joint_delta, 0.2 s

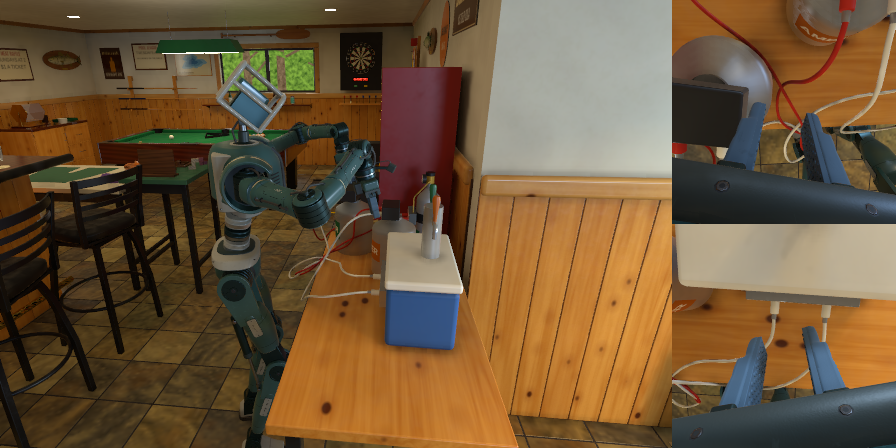R joints 89 60 -68 116 87 -101 54, 445 -259 1165, 25 1 -97, 1 -100 0, 33. L joints 105 52 -88 114 96 -87 35, 444 177 1160, 21 -12 -97, -48 -87 0, 33. Torso joints 486. Base. Camera 148 -1488 1605, 13 93 -36, 99 -14 -1

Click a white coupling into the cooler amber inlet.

R502502502508502498506500 L502505501508501499503500 B481505500
